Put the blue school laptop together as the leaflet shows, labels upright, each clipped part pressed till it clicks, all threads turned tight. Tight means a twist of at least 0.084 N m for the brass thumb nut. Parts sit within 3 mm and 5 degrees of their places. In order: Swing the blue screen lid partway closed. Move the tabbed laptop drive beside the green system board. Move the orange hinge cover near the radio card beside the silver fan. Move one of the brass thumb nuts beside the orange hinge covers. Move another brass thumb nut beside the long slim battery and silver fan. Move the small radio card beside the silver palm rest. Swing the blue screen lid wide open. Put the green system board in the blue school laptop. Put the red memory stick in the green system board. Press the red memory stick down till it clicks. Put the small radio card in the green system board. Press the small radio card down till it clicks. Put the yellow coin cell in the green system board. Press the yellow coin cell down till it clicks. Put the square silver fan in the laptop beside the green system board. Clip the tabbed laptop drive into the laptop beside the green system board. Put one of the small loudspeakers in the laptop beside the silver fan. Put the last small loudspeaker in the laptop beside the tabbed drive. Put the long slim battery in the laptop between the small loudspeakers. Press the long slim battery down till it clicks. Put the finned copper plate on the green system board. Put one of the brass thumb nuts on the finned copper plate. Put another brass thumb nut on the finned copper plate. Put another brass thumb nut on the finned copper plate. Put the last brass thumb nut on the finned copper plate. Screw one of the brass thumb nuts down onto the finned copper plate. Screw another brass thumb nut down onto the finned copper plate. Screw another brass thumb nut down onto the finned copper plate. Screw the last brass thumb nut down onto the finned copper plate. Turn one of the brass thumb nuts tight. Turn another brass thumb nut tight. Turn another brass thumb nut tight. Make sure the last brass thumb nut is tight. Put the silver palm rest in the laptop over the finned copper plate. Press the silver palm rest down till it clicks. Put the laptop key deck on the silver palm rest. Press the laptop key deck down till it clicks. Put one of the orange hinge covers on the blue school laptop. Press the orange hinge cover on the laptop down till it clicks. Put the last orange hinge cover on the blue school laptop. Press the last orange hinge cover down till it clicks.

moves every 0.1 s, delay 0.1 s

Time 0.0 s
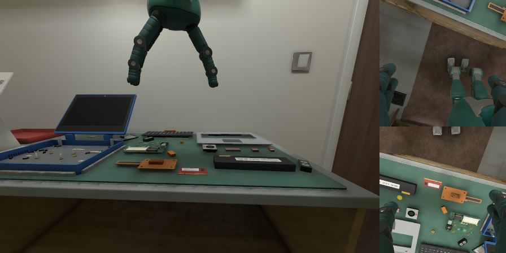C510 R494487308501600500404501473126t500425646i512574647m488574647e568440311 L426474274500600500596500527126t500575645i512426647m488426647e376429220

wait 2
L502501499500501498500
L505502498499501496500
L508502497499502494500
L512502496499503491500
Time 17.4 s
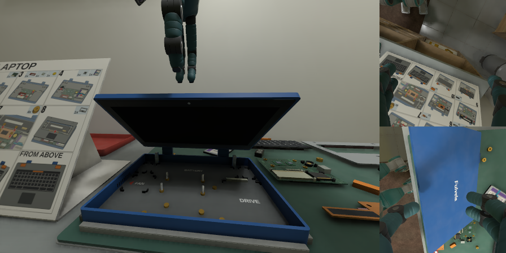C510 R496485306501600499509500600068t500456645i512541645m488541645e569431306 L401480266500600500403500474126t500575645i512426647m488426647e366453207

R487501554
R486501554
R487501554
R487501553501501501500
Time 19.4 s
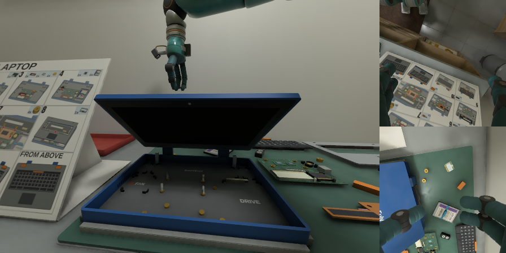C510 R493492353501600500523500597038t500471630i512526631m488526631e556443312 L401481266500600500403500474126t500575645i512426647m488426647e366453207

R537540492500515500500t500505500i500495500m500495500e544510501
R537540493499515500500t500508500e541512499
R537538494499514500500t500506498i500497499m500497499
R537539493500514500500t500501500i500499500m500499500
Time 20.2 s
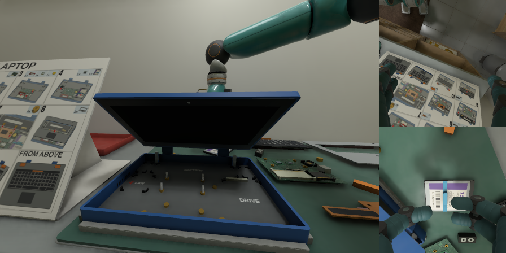C510 R523525348501600500560500580017t500481627i512516629m488515629e586453310 L401480266500600500403500474126t500575645i512426647m488426647e366453207

R501511500t500498502i500504502m500504502
hold
R500500500
Ri500501501
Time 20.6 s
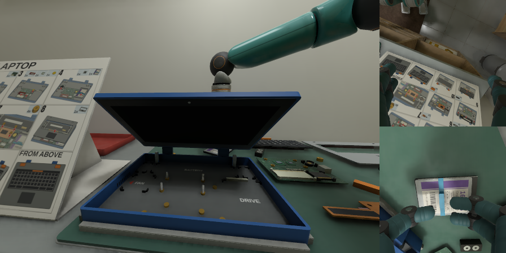C510 R524529348501600499561500579021t500480629i512519630m488518630e586455310 L401480266500600500403500474126t500575645i512426647m488426647e366453207

R500500500
R500502500
R500504500e497498501
R500506499
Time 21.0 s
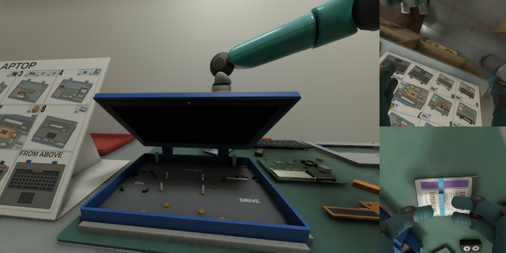C510 R524530348501600499561500579022t500480629i512519631m488519631e585454310 L401480266500600500403500474126t500575645i512426647m488426647e366453207

R499505500500501500500
R500505500
R500505500
R500506499
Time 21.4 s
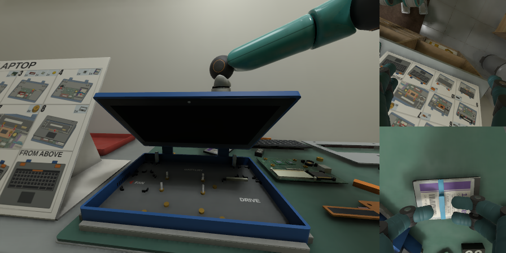C510 R524532348501600499561500579022t500480629i512519631m488519631e585455311 L401480266500600500403500474126t500575645i512426647m488426647e366453207

R500506499
R500505500
R500505500
R500505500
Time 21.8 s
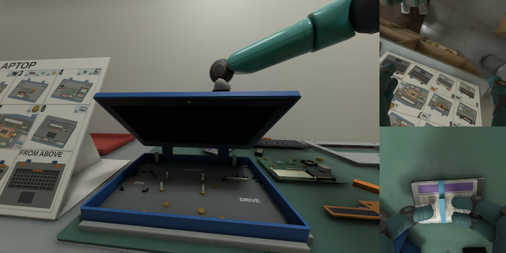C510 R524535347501600499561500579022t500480629i512519631m488519631e585456311 L401480266500600500403500474126t500575645i512426647m488426647e366453207

R500505500
R500505500
R500506500
R500506500
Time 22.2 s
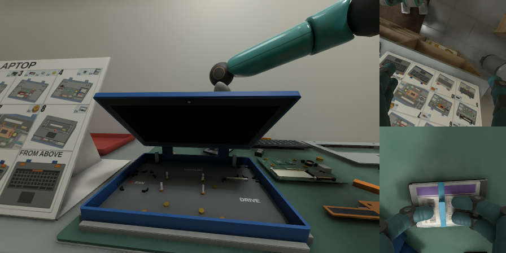C510 R524537347501600499561500579022t500480629i512519631m488519631e585457311 L401480266500600500403500474126t500575645i512426647m488426647e366453207

R500505500
R500500500
hold
hold
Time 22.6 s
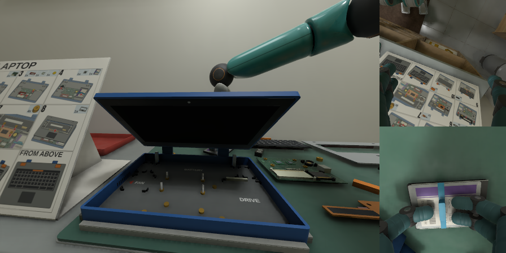C510 R524537347501600499561500579022t500480629i512519630m488519630e585457311 L401480266500600500403500474126t500575645i512426647m488426647e366453207

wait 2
Ri500501500
Rt500506500i500495500m500495500
hold
Rm500495500
Rt500503500i500495500m500495500
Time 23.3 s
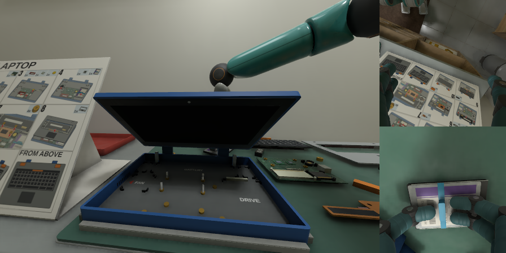C510 R524537347501600499561500579014t500484629i512515630m488515631e585457311 L401480266500600500403500474126t500575645i512426647m488426647e366453207

Rt500502500i500495500m500495500
Rt500503500i500495500m500495500
Rt500503500i500495500m500495500
Rt500504500i500495500m500499500
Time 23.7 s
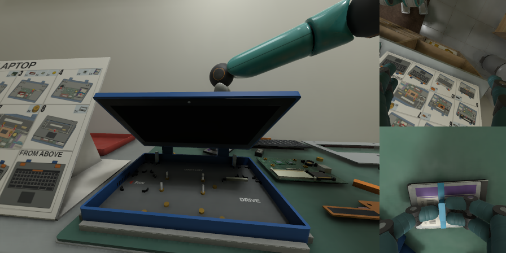C510 R524537348501600499561500579005t500487630i512510631m488510631e585457311 L401480266500600500403500474126t500575645i512426647m488426647e366453207

Rt500502498i500498498m500497498
Rt500505495i500495496m500495496
Rt500508494i500493495m500492495
hold
Rt500509496i500493497m500492497
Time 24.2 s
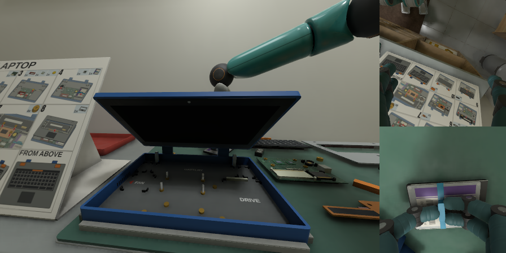C510 R524537347501600499561500579003t500488628i512509630m488509630e585457311 L401480266500600500403500474126t500575645i512426647m488426647e366453207

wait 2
Rt500509495m500492496
hold
R501500500
R502500500 B500501500
R503500500 B500503500
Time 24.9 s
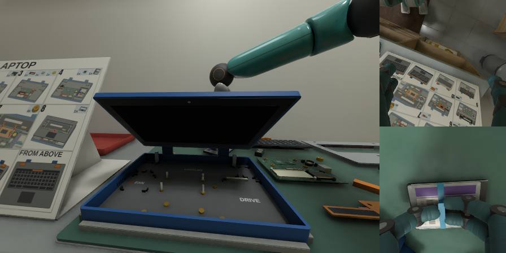C510 R524537347501600499561500579003t500489629i512509630m488509630e585457311 L401480266500600500403500474126t500575645i512426647m488426647e366453207

R504500501 B501504500
R504500501 B501505500
R505500501 B501506500
R507500501 B501507500
